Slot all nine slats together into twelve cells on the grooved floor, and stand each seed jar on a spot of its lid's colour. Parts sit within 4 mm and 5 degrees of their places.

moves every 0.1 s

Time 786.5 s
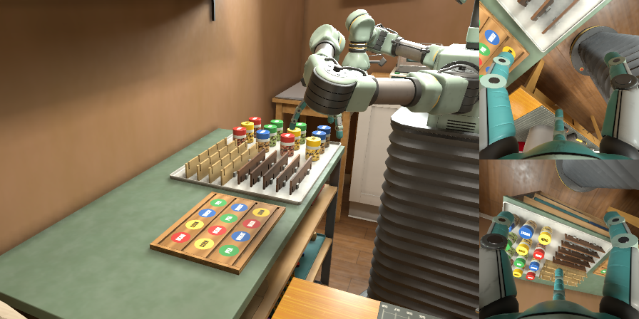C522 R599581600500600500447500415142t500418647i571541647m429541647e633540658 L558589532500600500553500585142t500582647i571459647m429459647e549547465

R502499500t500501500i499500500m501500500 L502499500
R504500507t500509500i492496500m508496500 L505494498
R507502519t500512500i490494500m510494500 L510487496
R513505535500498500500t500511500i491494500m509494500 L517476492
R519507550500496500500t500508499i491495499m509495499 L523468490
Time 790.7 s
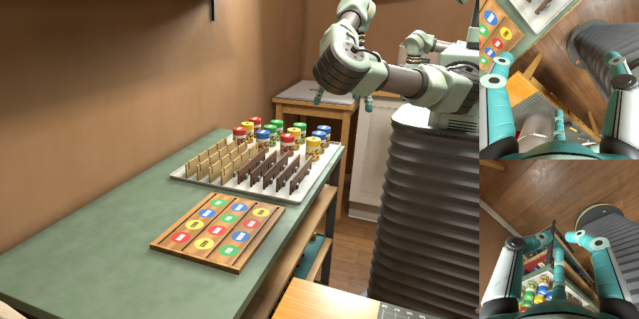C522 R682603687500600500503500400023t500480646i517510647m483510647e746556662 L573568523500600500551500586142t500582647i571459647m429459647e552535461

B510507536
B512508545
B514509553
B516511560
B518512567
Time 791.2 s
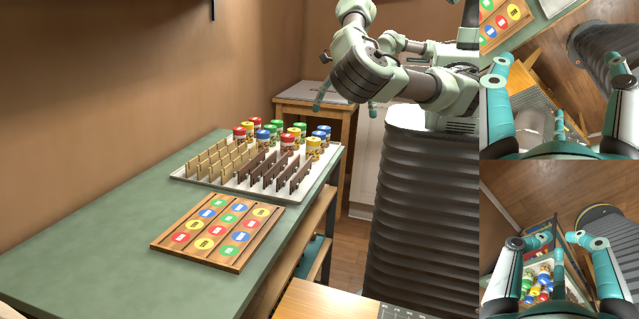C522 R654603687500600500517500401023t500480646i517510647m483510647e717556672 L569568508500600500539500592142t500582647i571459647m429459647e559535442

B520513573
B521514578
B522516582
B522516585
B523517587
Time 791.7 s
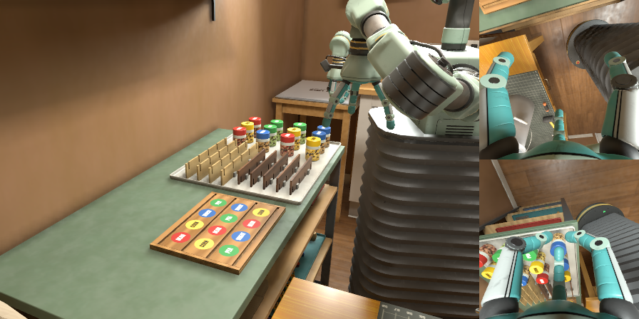C522 R597603673500600500546499411023t500480646i517510647m483510647e666556678 L569568478500600500510500600142t500582647i571459647m429459647e577535413

B523517588
B523517588
B522516586
B522515584
B521515581
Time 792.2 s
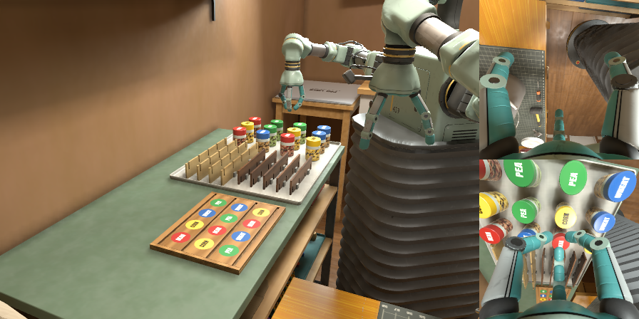C522 R546603642501600500570500429023t500480646i517510647m483510647e610556668 L578568448500600500479500598142t500582647i571459647m429459647e605535388

B520514576
B519513570
B517512564
B515511558
B513509550
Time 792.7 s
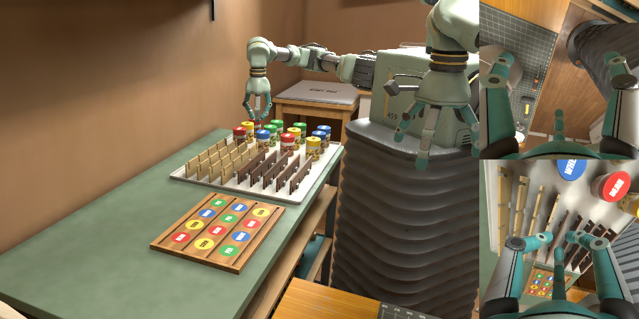C522 R513603607501600500585500448024t500480646i517510647m483510647e569556648 L591568426500600500456500590142t500582647i571459647m429459647e632535376

B511507541
B509505532
B506504523
B504502514
hold
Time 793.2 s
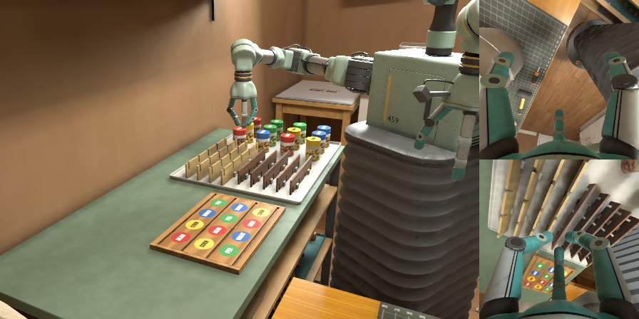C522 R502603591501600500590500457024t500480646i517510647m483510647e553556636 L599568419500600500447500585142t500582647i571459647m429459647e645535372

hold
hold
hold
hold
hold
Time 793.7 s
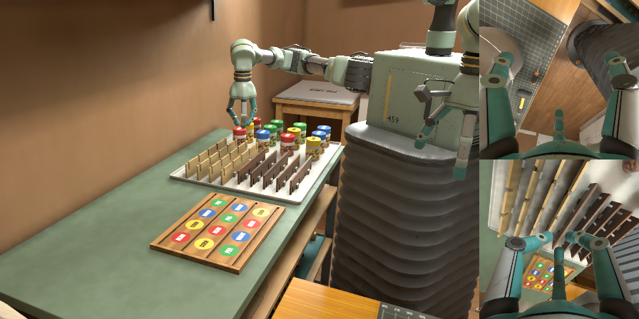C522 R502603590500600500591500458024t500480646i517510647m483510647e553556636 L599568419500600500447500585142t500582647i571459647m429459647e645535372

R501507500
R501518501
R502534501
R502544501
R501547501
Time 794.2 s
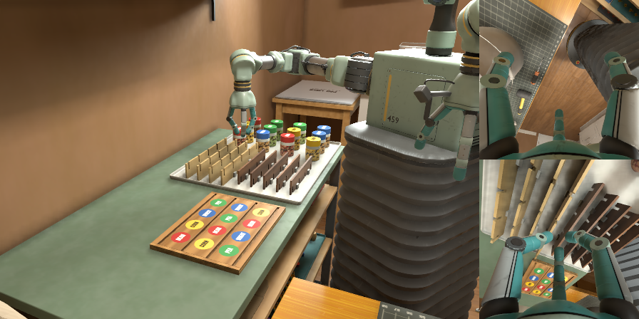C522 R501614590501600500591500458024t500480646i517510647m483510647e554557637 L599568419500600500447500585142t500582647i571459647m429459647e645535372

R501542501
R501530500
R502518500
R502508500
hold
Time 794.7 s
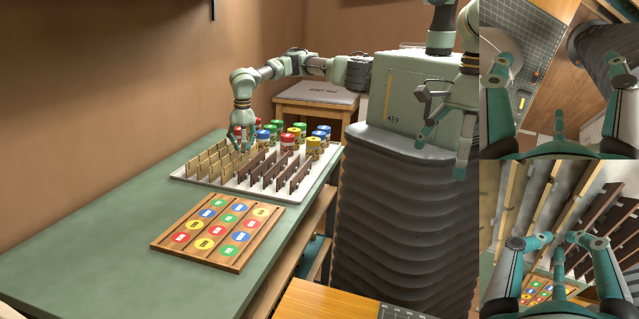C522 R502627591501600500591499458024t500480646i517510647m483510647e554558637 L599568418500600500447500585142t500582647i571459647m429459647e645535372

hold
hold
R500505498e497504498
R499512497500499501500
R499519497
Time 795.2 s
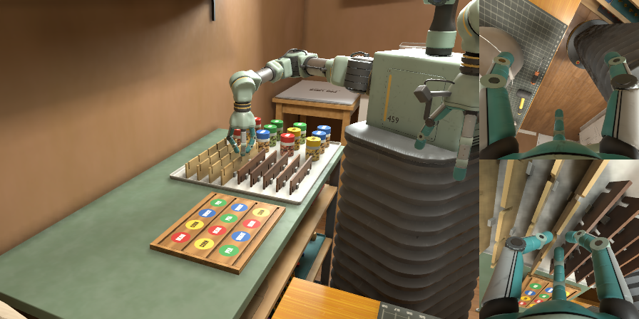C522 R501630590500600500591500458024t500480646i517510647m483510647e553559636 L599568418500600500447500585142t500582647i571459647m429459647e645535372

R500521499t500504500i496498500m504498500
R501521500t500505500i495497500m505497500
R501518500
R501511500t500505500i495497500m505497500
Rt500505500i495497500m505497500
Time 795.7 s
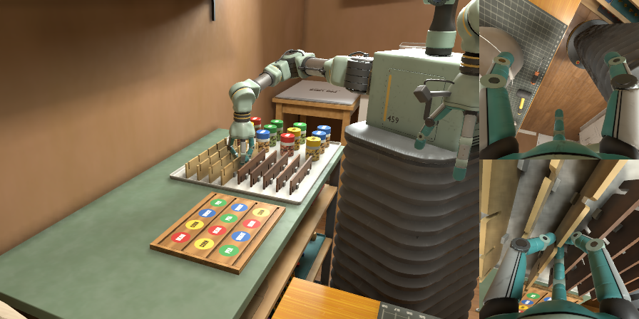C522 R501638590500600500591500458011t500486647i511507647m489507647e551559635 L599568419500600500447500585142t500582647i571459647m429459647e645535372

Rt500505500i495497500m505497500
Rt500499500i495497499m501499499
Ri494496499
Rt500508496i492495495m509494495
Rt500521489i479487483m524486484
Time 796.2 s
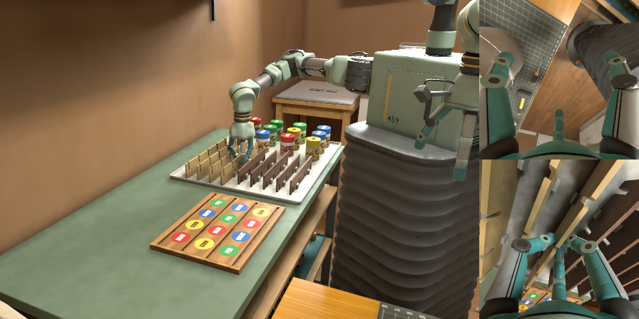C522 R501638590500600500591500458005t500486647i506504647m491505646e551559635 L599568418500600500447500585142t500582647i571459647m429459647e645535372

Rt500531480i469481468m534480469
Rt500533477i466479464m535479464
hold
Rt500531478
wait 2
R501486500
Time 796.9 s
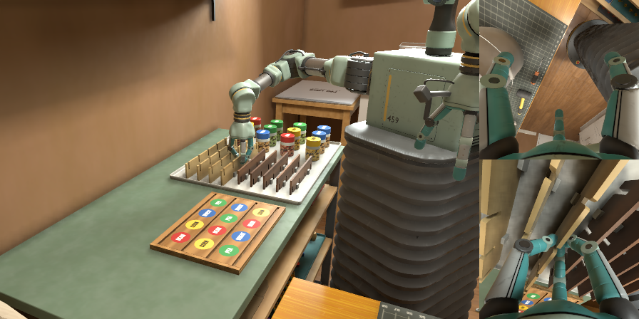C522 R501639590500600500591500458000t500490646i504504645m495504645e551559635 L599568419500600500447500585142t500582647i571459647m429459647e645535372

R501471498
R502453489
R504444476
R506451455
R508467436500500500500
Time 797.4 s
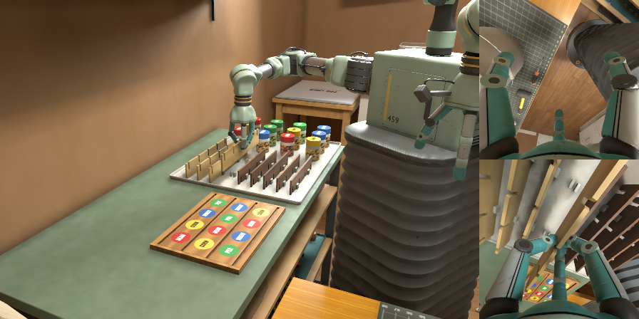C522 R502621583499600500591501458000t500490646i504504645m495504645e550557635 L599568419500600500447500585142t500582647i571459647m429459647e645535372

R509484424500500501500
R510493420
R510498419499500502500e441489450 Le500500500
R511498419499500502500e441488442
R511498420499500502500e444487434
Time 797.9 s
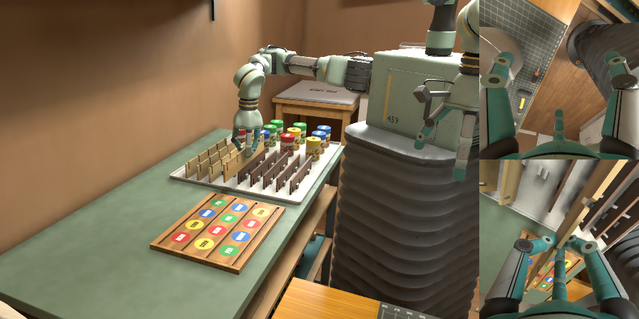C522 R505617548497600500591503458000t500490646i504504645m495504645e525553616 L599568418500600500447500585142t500582647i571459647m429459647e645535372

R511498420499500502500e448492427
R510499420499500502500e454496423
R510499419499500502500e460500419
R509499420499500502500e468500418
R510499420499500502500e476499415
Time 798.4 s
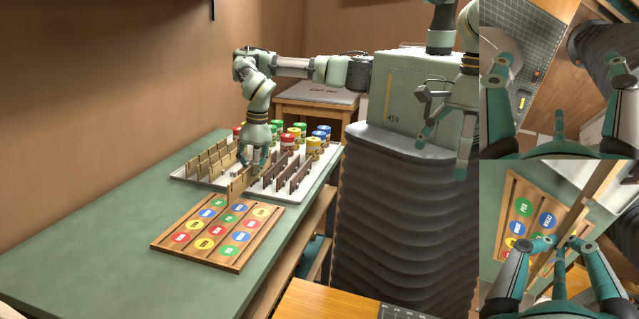C522 R509617512494600500591505458000t500490646i504504645m495504645e505550581 L599567418500600500447500585142t500582647i571459647m429459647e645534372

R510503421499500502500
R510506423
R508519436
R506532452
R504534474
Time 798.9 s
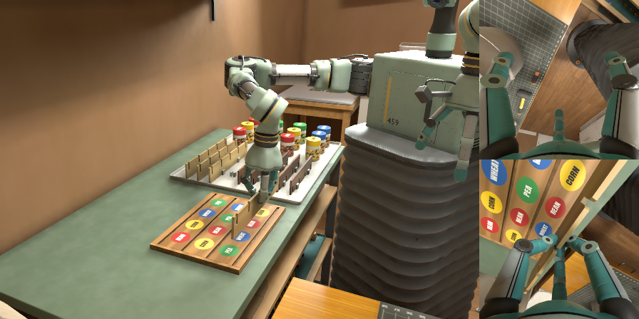C522 R512624480493600500591507458000t500490646i504504645m495504645e500555548 L599568418500600500447500585142t500582647i571459647m429459647e645535373

R501526489
R500513499
hold
hold
hold
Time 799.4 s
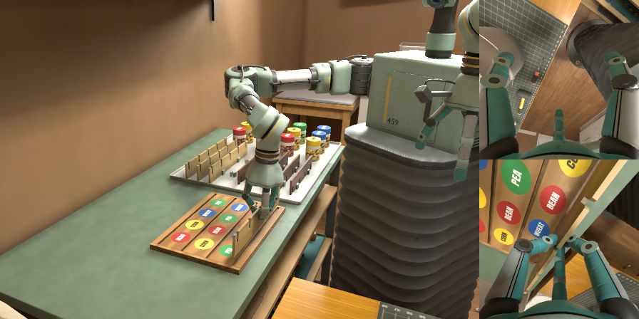C522 R513631477492600499591507458000t500490646i504504645m495504645e501559545 L599568418500600500447500585142t500582647i571459647m429459647e645535373

hold
hold
hold
R500499503
hold
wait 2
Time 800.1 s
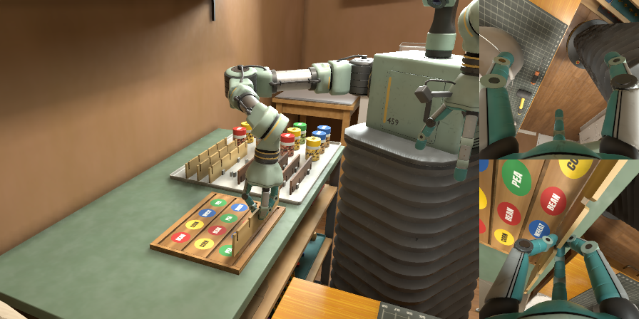C522 R512631478492600499591506458000t500490646i504504645m495504645e501560546 L599568418500600500447500585142t500582647i571459647m429459647e645535373

hold
R500501501
R500503502
R499505503
R499505503499501500500
R500505502
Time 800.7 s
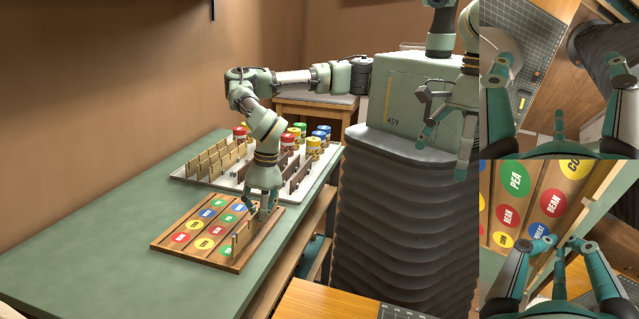C522 R512633478493600499590506458000t500490646i504504645m495504645e501561546 L599568418500600500447500585142t500582647i571459647m429459647e645535373

R502505501
R502504501
R502503501
R501501501500501500500
R501500501500502500500
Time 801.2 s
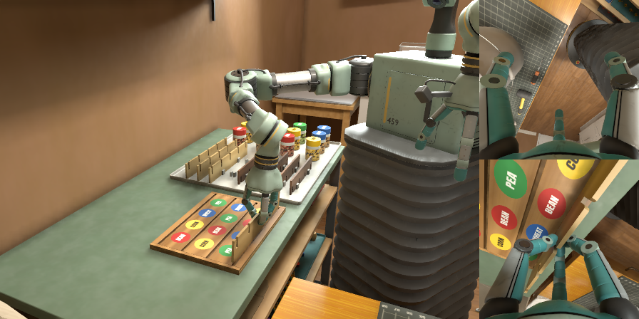C522 R512635478493600499590506457000t500490646i504504645m495505645e501562546 L599568418500600500447500585142t500582647i571459647m429459647e645535373

R500500501
R501500501500502500500
R501501502
R501501502500500500500
R501502503500498500500
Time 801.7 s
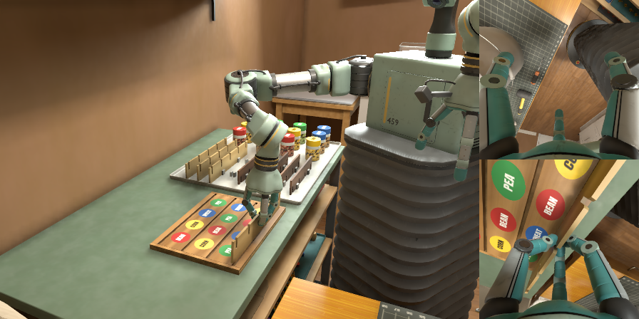C522 R512636478493600499589506456000t500490646i504504645m495505645e501563546 L599568418500600500447500585142t500582647i571459647m429459647e645535373

R501503503
R501504502
R500504501500499501500
R500504501
R500503501t500524484i473483475m528483475
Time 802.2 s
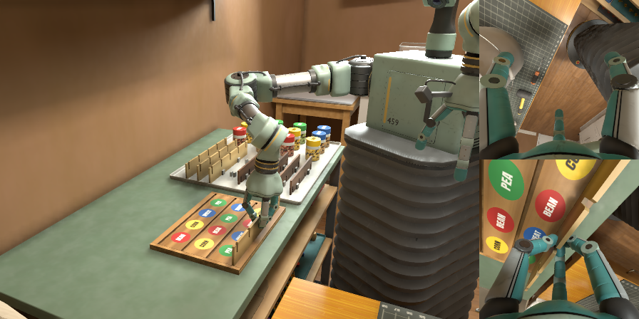C522 R513638478492600499590507458000t500490646i504505645m495505645e501564546 L599568418500600500447500585142t500582647i571459647m429459647e645535373

R500500501t500508495i490493493m511493493
Rt500499500i501500500m499500500
Rt500498500i502501500m498501500
Rt500498500i502502500m497502500
Rt500498499i502501499
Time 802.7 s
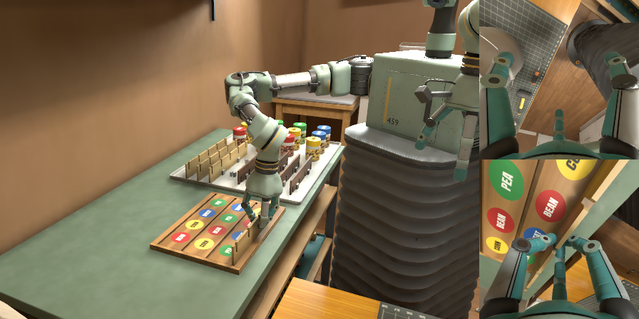C522 R512638479492600499590507457006t500487646i507506646m492506646e501564546 L599568418500600500447500585142t500582647i571459647m429459647e645535373

hold
hold
R501486501t500496500i506503500m495502500
R500472503t500496501i508503501m493503500
R498456513t500496501i508503501m493503501
R496452528500500499500m495502501
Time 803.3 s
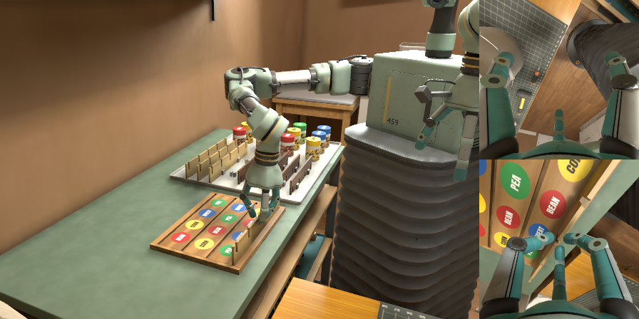C522 R512630479492600499590507458019t500482646i514509646m486509646e500560548 L599568418500600500447500585142t500582647i571459647m429459647e645535373

R491461550
R488477567500500498500t500499500
R485491578m499500500
R485497580500500498500
R485499580501500498500
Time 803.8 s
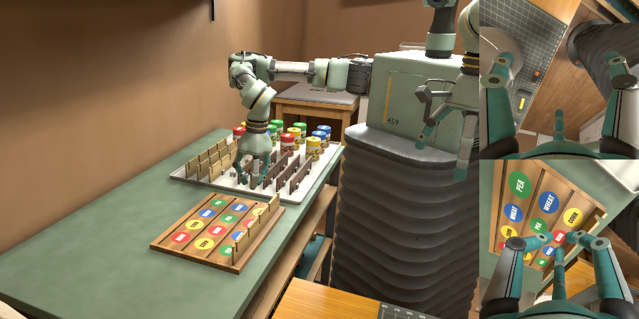C522 R507620507494600498590505458023t500480646i517510646m483510646e504553578 L599568418500600500447500585142t500582647i571459647m429459647e645535373

R486500580
R486499580501500498500
R485499579501500498500
R485498579501500498500
R485499579501499498500
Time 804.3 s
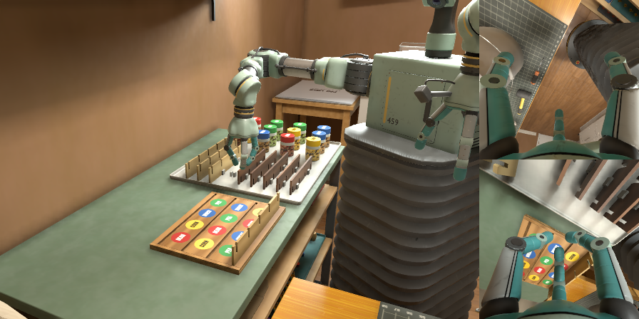C522 R500620542497600499591502458023t500480646i517510646m483510646e520554611 L599568418500600500447500585142t500582647i571459647m429459647e645535373

R486499579501499498500
R486499579
R486499579501500499500
R486501578
R487507571e532508521 Le499500500
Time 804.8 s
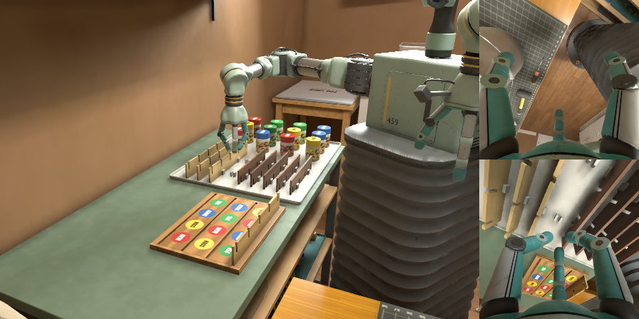C522 R493621578500600499591500458023t500480646i517510646m483510646e542557630 L599568419500600500447500585142t500582647i571459647m429459647e645535373

R489513560501500500500e524508514
R493516540
R497515522
R500510507
R501504501
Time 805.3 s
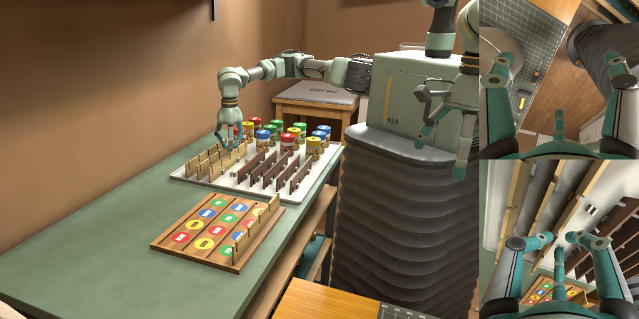C522 R490627595500600499591500458023t500480646i517510646m483510646e549560634 L599568419500600500447500585142t500582647i571459647m429459647e645535373

hold
hold
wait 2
R501498499
R502497498
hold
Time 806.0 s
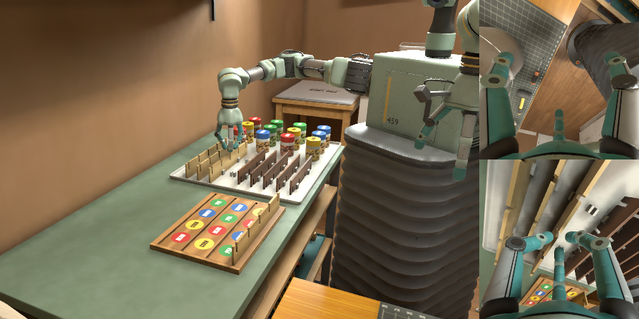C522 R490627595500600500591500458023t500480646i517510646m483510646e548560634 L599568419500600500447500585142t500582647i571459647m429459647e645535373

hold
hold
R501505499
R502512499
R502520499
R502522500t500503500i497498500m503498500
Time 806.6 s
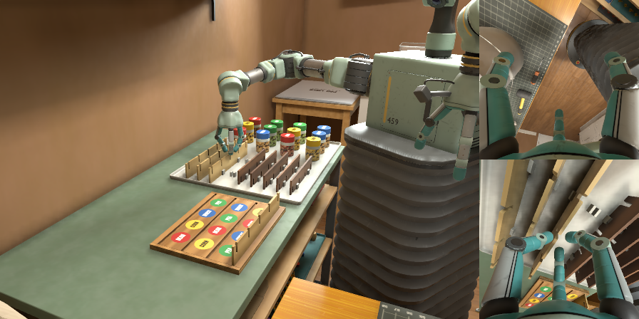C522 R490631595500600500591500458023t500480646i517510646m483510646e548560634 L599568419500600500447500585142t500582647i571459647m429459647e645535373

R501521500t500504500m504498500
R501517500t500504500i497498500m504498500
R501510500t500504500i497498500m504497500
Rt500504500i497498500m504497500
Rt500504500i497498500m504497500
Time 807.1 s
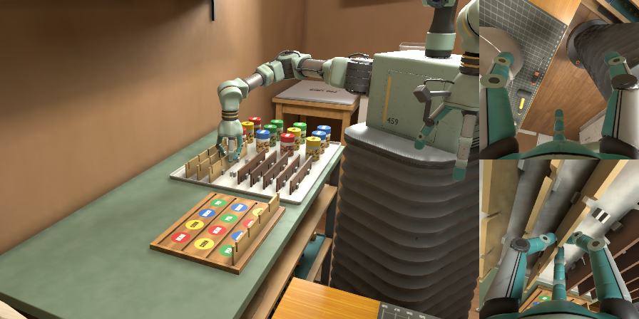C522 R490638595500600500591500458012t500486646i513508646m488507647e546560633 L599568419500600500447500585142t500582647i571459647m429459647e645535373

Rt500504500i496498500m505497500
Rt500499500i496498500m500500499
Ri496497500m499500499
Ri496497500
Ri496497500
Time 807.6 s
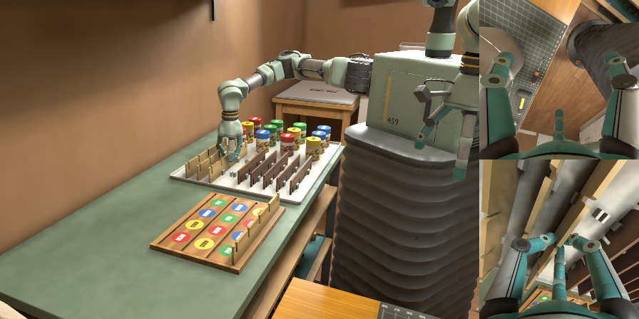C522 R490638595500600500591500458009t500485647i508506647m489506646e547560633 L599568419500600500447500585142t500582647i571459647m429459647e645535373

Ri495497500
Rt500512494i486491490m514492492
Rt500522488i476485479m525486482
Rt500519490i480487482m521488485
Rt500520488i478486480m522487483
